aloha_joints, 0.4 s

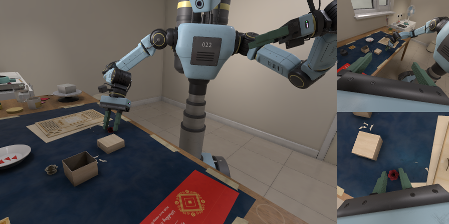R joints -7 53 -5 122 -147 75 40, 401 -396 20, 50 -10 -86, -19 -98 1, 32. L joints 62 31 -32 90 119 -88 128, 448 82 360, -22 -90 -36, -96 28 -10, 110. Torso joints 231. Camera 1006 -174 332, -93 1 -36, -2 100 6
[1.088, 0.536, -0.552, 1.577, 2.076, -1.529, 2.228, 1.00, -0.123, 0.929, -0.090, 2.127, -2.572, 1.312, 0.703, 0.29, 0.231]

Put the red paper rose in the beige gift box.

[1.088, 0.536, -0.552, 1.577, 2.076, -1.529, 2.228, 1.00, -0.123, 0.929, -0.090, 2.126, -2.572, 1.312, 0.703, 0.23, 0.231]
